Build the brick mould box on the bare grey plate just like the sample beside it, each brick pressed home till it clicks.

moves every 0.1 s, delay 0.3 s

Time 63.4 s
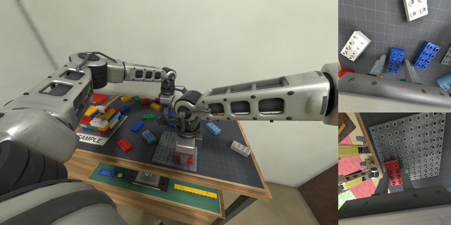C537 R514593307502600500521499598030e567511268 L498597375500600500472500404048e443525332

R500509500
R500515499
R500518499
R500518499500500499500
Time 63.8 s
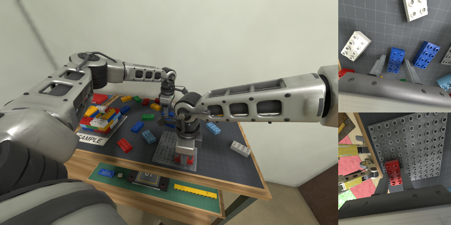C537 R514594307501600500521499598030e567511268 L498597375500600500472500404048e443525332

hold
hold
hold
R500507499
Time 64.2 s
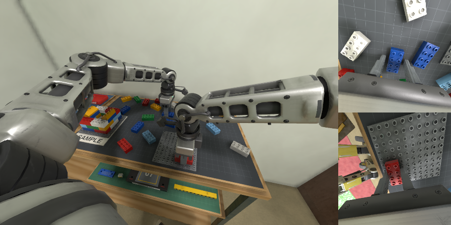C537 R514595307502600502522498598030e567512269 L498597376500600500472500404048e443525332

R499497500
R499495500
R499495500501500499500
R500499500
R500502501
